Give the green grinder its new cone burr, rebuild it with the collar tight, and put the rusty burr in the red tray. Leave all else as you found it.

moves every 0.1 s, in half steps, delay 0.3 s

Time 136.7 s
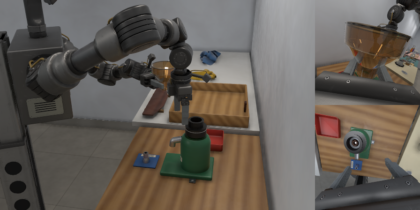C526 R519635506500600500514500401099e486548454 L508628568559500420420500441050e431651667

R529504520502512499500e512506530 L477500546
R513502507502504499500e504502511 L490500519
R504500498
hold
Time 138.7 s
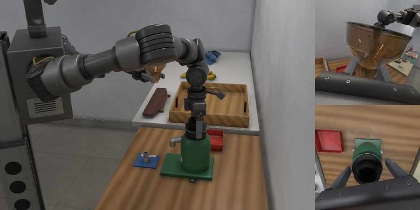C526 R532654514500600500507500400099e498562468 L498628587559500419419500441050e414647685

hold
hold
hold
hold
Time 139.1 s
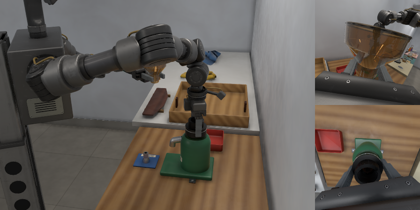C526 R532654515500600500507500400077e498562468 L498629587559500419419500441050e414647685

R501500497500450500500e502508495
R501500497500402500500
R501500497500382500500
R501500497500380500500
R501500497500378500500e498494501
R501500497499378498500
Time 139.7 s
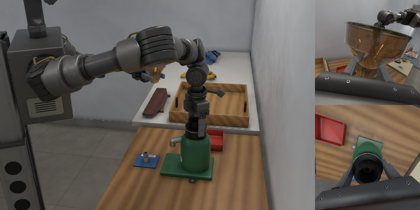C526 R532654515500600500541500409077e498563468 L498628587559500419419500441050e414647685

R501500497499380498500e501502497
R503500496499380498500
R503500496499380498500e501504497
R503500496499378498500
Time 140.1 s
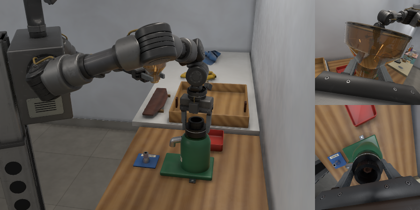C526 R532654515500600500597500474077e498561469 L498628587559500419419500441050e414647685

R503500496499378498500
R503500496499378498500e499500498
R503500496500380500500
R503500496500380500500e500504496
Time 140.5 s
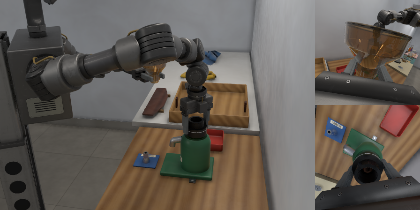C526 R532654515500600500582500558077e498561468 L498629587559500419419500441050e414647685

R504500498500378500500
R504500498502380499500
R504500498502378499500e501502497
R504500498502378499500
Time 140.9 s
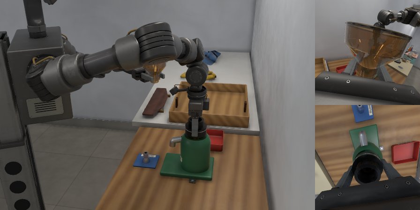C526 R531654515500600500507500600077e498561468 L498628587559500419419500441050e414647685

R504500498502378499500e502508495
R504500498500380500500
R502500499500378500500e501504497
R502500499500378500500
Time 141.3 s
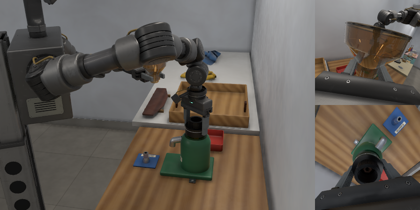C526 R532654514500600500427500568077e498561469 L498628587559500419419500441050e414647685

R502500499500380500500
R502500499500380500500e500502500
R502500499500380500500
R502500499500388500500
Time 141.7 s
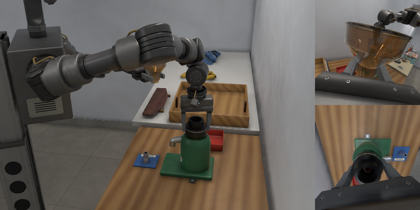C526 R532654514500600500401500486077e498561468 L498628587559500419419500441050e414647685

R500500500500430500500
R500500500500474500500
hold
hold
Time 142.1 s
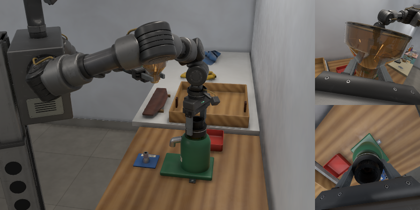C526 R532654515500600500446500416077e497560469 L498628587559500419419500441050e414647685

R499500498500500500511
hold
hold
hold
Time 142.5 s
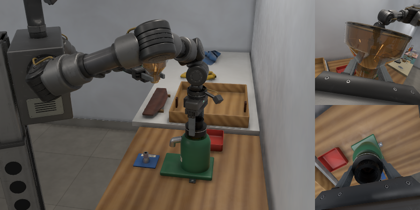C526 R532653515500600500456500410077e497559469 L498628587559500419419500441050e414647685

R500500500500508500514
R501500502500550500500
R501500502500594500500
R500500500500616500500
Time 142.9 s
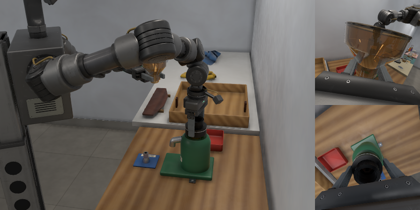C526 R532654514500600500456500410095e497559469 L498628587559500419419500441050e414647685

R499500498500622500500
R499500498500622500500
R500500500500622500500e503514494
R500500500500622500500e502504499
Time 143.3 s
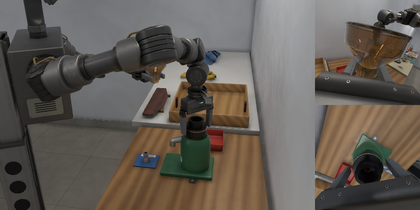C526 R532654514500600500409500458102e498563468 L498629587559500419419500441050e414647685

R500498500500622500500e499498498
R500498500500622500500
R498500501500620500500e498496501
R500502500500620500500
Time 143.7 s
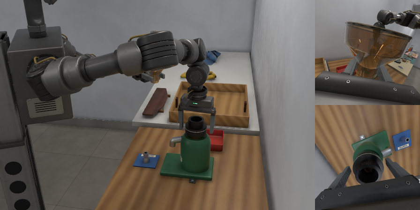C526 R532654514500600500411500545102e499565466 L498628587559500419419500441050e414647685

R500498500499622498500e500498500
R500500500500622500500e499494503
R500500500500622500500
R498500501500622500500e500500500
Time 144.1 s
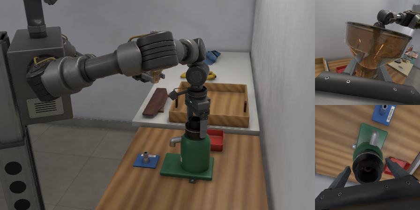C526 R532654514500600500479500598102e499566466 L498629587559500419419500441050e414647685

R500500500500622500500e499498498
R500498500500620500500e499500498
R500500500500620500500e498496501
R500500500500622500500
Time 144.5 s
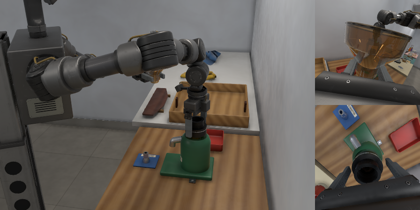C526 R532654514500600500564500577102e499566466 L498628587559500419419500441050e414647685

R498498501500614500464e501502497
R499500498500572500500
R499500498500526500500
R500500500
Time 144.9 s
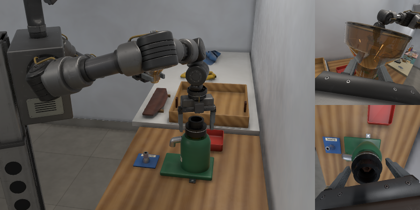C526 R532654515500600500600500499102e499566467 L498628587559500419419500441050e414647685

hold
hold
R502498499500492500500
R502498499500450500500e495484503
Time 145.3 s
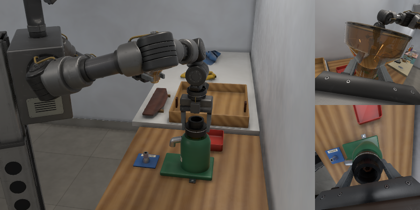C526 R532654514500600500597500477077e499566466 L498628587559500419419500441050e414647685

R502498499500404500500
R502498499500382500500
R502498499500376500500
R502498499500378500500
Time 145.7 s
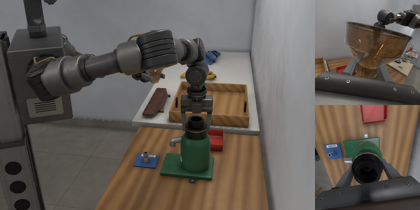C526 R532654514500600500600500501077e499565467 L498629587559500419419500441050e414647685

R500498500500378500500
R500498500500378500500
R500498500500378500500e500498500
R499498498500378500500
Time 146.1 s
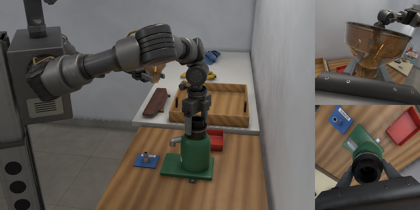C526 R532653514500600500561500579077e498562468 L498628587559500419419500441050e414647685

R499498498500378500500e499500498
R499498498500378500500e500504496
R501498497500378500500
R501498497500378500500e501502497
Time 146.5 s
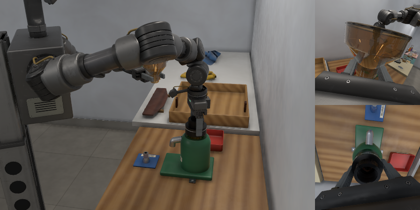C526 R532653515500600500477500597077e498560469 L498629587559500419419500441050e414647685

R501498497500378500500
R501498497500380500500e499498498
R503498496500380500500e499500498
R503498496500378500500
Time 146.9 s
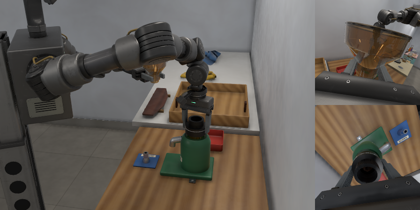C526 R532653515500600500409500542077e498561468 L498628587559500419419500441050e414647685

R503498496499378498500e499500498
R503498496499378498500
R503498496500386500500
R503498496500428500500
